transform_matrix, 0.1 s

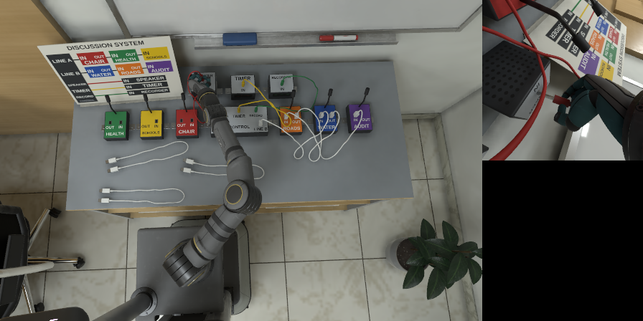R 714 -53 133, 84 -30 -45, 36 93 5, 0, tips 12 30 88, 15 48 92, 5 38 52. Base. Camera 117 -149 1280, 23 -3 -97, -4 -100 2
matrix: -0.400 0.360 0.843 0.714 0.207 0.931 -0.300 -0.053 -0.893 0.055 -0.448 0.133; gripper: 0.000; thumb: 0.012 0.030 0.088; index: 0.015 0.048 0.092; middle: 0.005 0.038 0.052
base: 0.000 0.000 0.000

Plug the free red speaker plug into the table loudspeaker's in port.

matrix: -0.400 0.360 0.843 0.715 0.207 0.931 -0.300 -0.053 -0.893 0.054 -0.447 0.137; thumb: 0.017 0.045 0.081; index: 0.019 0.031 0.081
